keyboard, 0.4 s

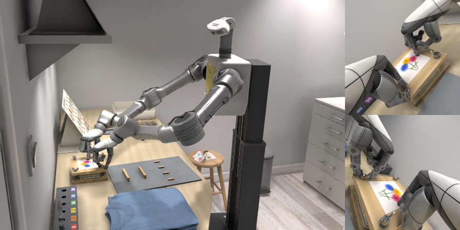R -391 702 1516, -12 93 -34, -53 -36 -77, 0, tips 23 48 87, 18 54 135, 7 47 80, -11 43 71. L -303 696 1427, -3 100 0, 100 3 1, 4, tips 16 -35 135, 17 -65 136, 7 -47 80, -11 -43 71. Base. Camera 772, 1 30 95, 100 -2 0

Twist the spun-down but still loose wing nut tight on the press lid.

L> e10 x4 thumb 1 -10 -3 index 2 9 -3 middle 0 0 -2 ring 0 0 -1
